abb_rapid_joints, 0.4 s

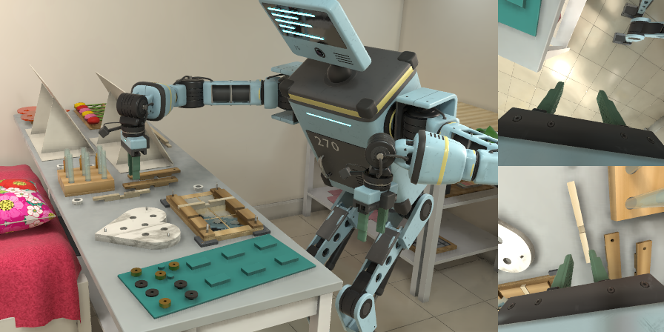R joints 120 48 -82 75 -94 94 -138, 614 -372 79, 1 0 -100, -26 -96 -1, 30. L joints 118 77 -80 132 92 -94 -35, 385 335 87, 0 0 -100, -100 1 0, 62. Torso joints 304. Base. Camera 1507 1114 727, -63 -69 -34, -75 67 3
T_ROB_R: MoveAbsJ [119.7,48.5,-81.6,75.1,-94.1,93.7,-138.5], vmax, fine, tool0;
T_ROB_R: g_MoveTo 29.8;
T_ROB_L: MoveAbsJ [117.8,76.9,-80.0,132.0,92.0,-93.9,-35.3], vmax, fine, tool0;
T_ROB_L: g_MoveTo 61.8;
Set_torso [303.8];
Set_base [0.0,0.0,0.0];

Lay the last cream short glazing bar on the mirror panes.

T_ROB_R: MoveAbsJ [120.1,47.0,-81.7,70.1,-94.1,94.5,-142.1], vmax, fine, tool0;
T_ROB_L: g_MoveTo 61.3;
Set_base [0.1,-0.1,0.0];
